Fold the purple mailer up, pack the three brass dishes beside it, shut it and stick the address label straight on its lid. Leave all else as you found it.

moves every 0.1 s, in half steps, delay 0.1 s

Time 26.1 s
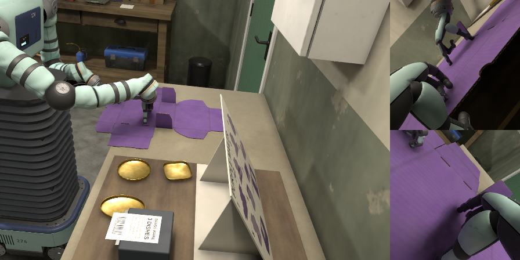C532 R471661530501600501510499599062t512488603i513589604m505537562e412614466 L433666553541591488413542525029t513489591i513432592m505463563e346653617

Rt501503501 L504472500
Rt501504501 L504470500e514502495
L508466500e524500501
Rt501504502i500499500 L514462499e530500497
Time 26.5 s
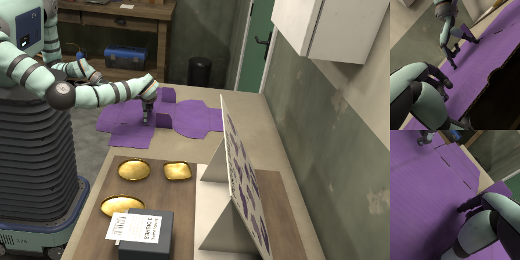C532 R471661530501600501510499599062t512488602i513589603m505537562e412614466 L435660553541591488413542525030t513490591i513432592m505463563e350653616

L522456501t499498499e533500488
Rt502505502i501498500 L530458501e548500492
Rt502505502i502496501 L538460498e562496499
Ri502495502 L546464498t499497499e560494493
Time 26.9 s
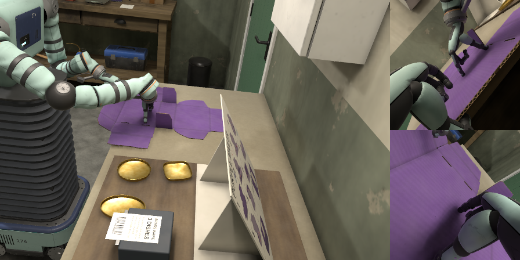C532 R471661530501600500510500599063t512488602i511590603m505537562e412614466 L439653553541591488413542525030t513491591i513432592m505463563e356653616

Rt502506502i502493503 L550474498t500497498e553492487
Ri502491503 L552484498t500496498e550492490
Ri502489503 L552494500e544490494
Rt502507502i502487503 L552504500500498502500e538490496
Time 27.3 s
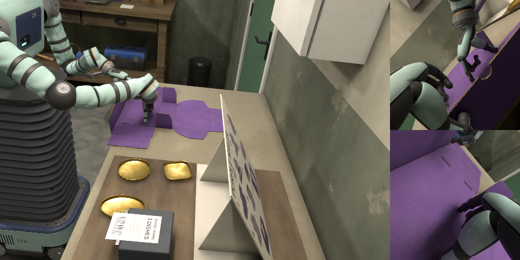C532 R472661530501600500510500599063t513488603i512590603m505537562e412614466 L449648553541591488413542525029t513489591i513432592m505463563e368651614

Ri502486503 L546514502502496506500t499498499e534490490
Ri502485504 L538522502502494510500e532492494
Rt502509503 L524524503502494506500t498500499e522494503
Ri503485504 L514522503
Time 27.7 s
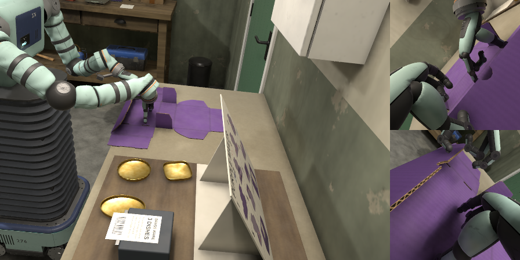C532 R472661530501600501510499599063t513487602i512589603m505537562e412614466 L459652553536593491410538522026t514487590i513432592m505463563e376649613

Rt502510503 L508522502t498501500
L508524502t498502500
L510522504t499504501
Lt499505501
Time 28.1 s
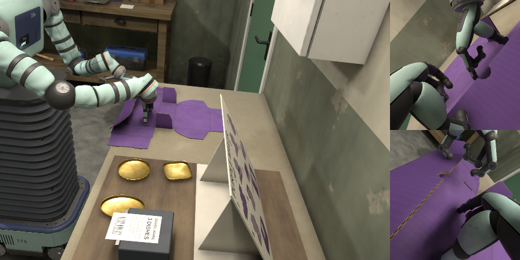C532 R471661530501600501511499599061t512488603i512588604m505537562e412614466 L459653553537593491410538522024t513485589i513432592m505463563e377649613

Rt503510503 Lt499506501
L508520504500500500500t499507501
hold
Ri504486503 Lt499508502
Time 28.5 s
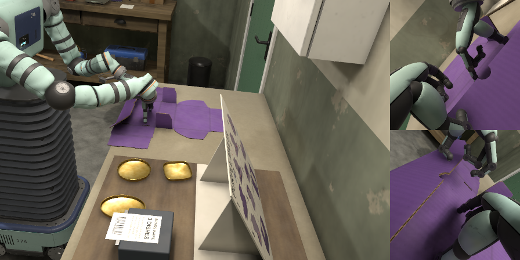C532 R471661530501600501511499599061t512489603i512588604m505537562e412614466 L460653553536593491410537522024t512485589i513432592m505463563e377649613

Rt504510503 L508516506t500509501
L506504510t500510501
L499490514
L473474523
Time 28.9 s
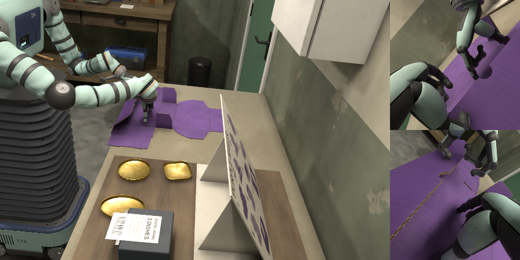C532 R472661530501600501511499599061t513488603i513588604m505537562e412614466 L460652554536593491410537522032t514492591i513432592m505463563e377649613

Rt503511503 L445462533500504500500
L428460541503520512500t499499500e472500543
L420466552507538522500t499498499e487488567
Rt502512503i502486503 L429480567515554527500t500496499e505468598
